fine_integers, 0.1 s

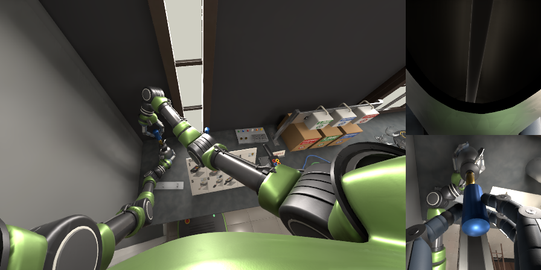R 569 175 338, -14 -9 -99, 31 -95 4, 20, tips 0 -20 144, 12 18 146, -12 18 145. L 604 168 49, 96 -16 -22, -16 -99 0, 37, tips 0 29 143, 12 -25 144, -12 -26 145. Base. Camera 102 -10 974, 54 -10 -84, -17 -99 0
56891,17526,33830,30270,4716,-2421,2025,0,-1950,14386,1151,1764,14583,-1152,1804,14547,60376,16811,4948,23737,-1981,18916,3735,0,2865,14319,1152,-2526,14361,-1152,-2636,14461,0,0,0

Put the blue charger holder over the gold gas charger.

57024,17633,31580,30423,4756,-2368,535,0,357,13397,1152,-526,13570,-1152,-241,13671,60325,16785,4641,23781,-1966,18871,2253,0,459,13500,1152,-1443,14217,-1151,-694,13986,7,0,1
